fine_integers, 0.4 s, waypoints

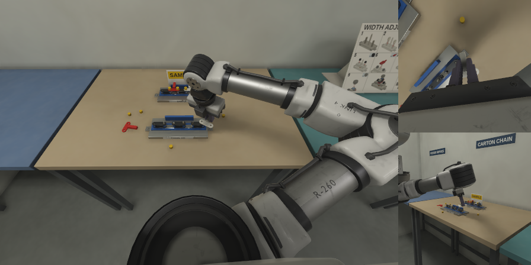R 649 -67 85, 24 -18 -95, -58 -81 1, 11. Camera 245 -4 505, 62 -4 -78, -6 -100 0
64877,-6689,8503,28685,-9180,4378,1082

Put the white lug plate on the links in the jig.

68027,-981,8229,30740,-2336,4707,0
